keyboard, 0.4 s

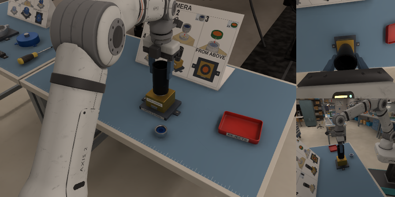R 26 482 710, -1 100 0, 81 1 -58, 58. Camera 1499, -2 64 76, 100 4 0

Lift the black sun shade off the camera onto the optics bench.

> r3 w1 q1 x12
